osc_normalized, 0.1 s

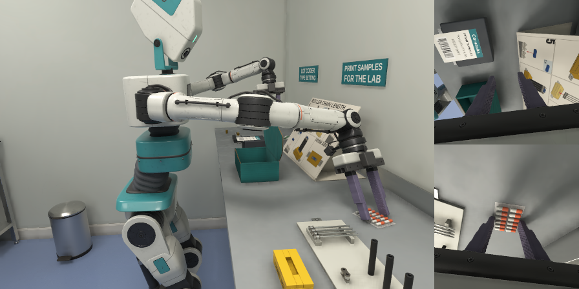R 639 -405 17, 14 -45 -88, 96 29 0, 54. L 519 223 180, 6 -24 -97, 100 0 6, 50. Base. Camera 212 -1045 389, 3 97 -24, 100 -4 -4

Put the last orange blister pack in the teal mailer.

[0.000, 0.000, 0.000, 0.000, 0.000, 0.000, 0.28, 0.000, 0.000, 0.000, 0.000, 0.000, 0.000, 0.22, 0.000, 0.000, 0.000]
